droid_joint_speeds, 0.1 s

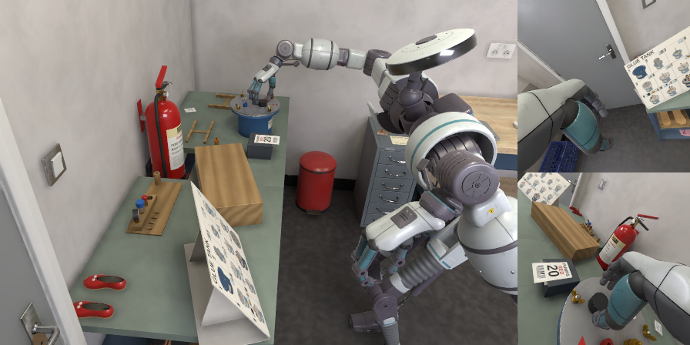R joints 139 104 -104 97 116 -61 -45, 549 -671 201, 11 7 -99, 84 54 13, 60, tips 21 18 153, 34 98 154, 9 98 155. L joints 6 68 73 127 79 -108 25, 417 593 383, 0 0 -100, -97 -26 0, 40, tips 21 -27 153, 30 -88 155, 6 -88 154. Torso joints 403. Base. Camera 721 1152 1006, -8 -83 -56, -100 7 3

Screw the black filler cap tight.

[-0.09, -0.02, 0.04, 0.25, -0.11, 0.17, 0.25, 0.49, 0.000, 0.000, 0.000, 0.000, 0.000, 0.000, 0.000, 0.000, 0.000, 0.00, 0.00, 0.00, -0.01, 0.00, 0.00, -0.01, 0.66, 0.000, 0.000, 0.000, 0.000, 0.000, 0.000, 0.000, 0.000, 0.000, 0.000, 0.000, 0.000, 0.00]
